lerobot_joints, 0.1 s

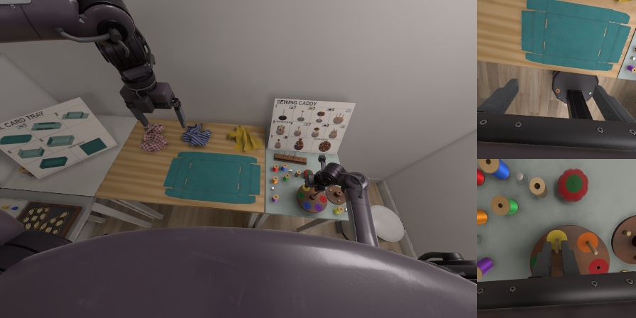R joints -4 17 12 88 -58 -67 45, 437 -332 84, 18 0 -98, 4 -100 0, 13. L joints 139 45 -131 108 -77 30 145, 462 250 462, 0 0 -100, 0 -100 0, 110. Torso joints 875. Base. Camera 122 4 821, 52 2 -85, 5 -100 0
{"right_j1.pos": -3.8, "right_j2.pos": 17.2, "right_j3.pos": 12.2, "right_j4.pos": 88.0, "right_j5.pos": -58.0, "right_j6.pos": -66.6, "right_j7.pos": 45.4, "right_grip.pos": 12, "left_j1.pos": 138.7, "left_j2.pos": 44.7, "left_j3.pos": -131.1, "left_j4.pos": 108.2, "left_j5.pos": -76.6, "left_j6.pos": 29.7, "left_j7.pos": 144.8, "left_grip.pos": 100, "t1.pos": 875.3, "forward.pos": 0.0, "left.pos": 0.0, "turn_left.pos": 0.0}

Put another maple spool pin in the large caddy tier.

{"right_j1.pos": -3.9, "right_j2.pos": 17.3, "right_j3.pos": 12.0, "right_j4.pos": 87.9, "right_j5.pos": -57.7, "right_j6.pos": -66.5, "right_j7.pos": 45.4, "right_grip.pos": 15, "left_j1.pos": 138.8, "left_j2.pos": 44.9, "left_j3.pos": -131.1, "left_j4.pos": 108.4, "left_j5.pos": -76.6, "left_j6.pos": 29.7, "left_j7.pos": 144.9, "left_grip.pos": 100, "t1.pos": 875.2, "forward.pos": 0.0, "left.pos": -0.1, "turn_left.pos": 0.0}
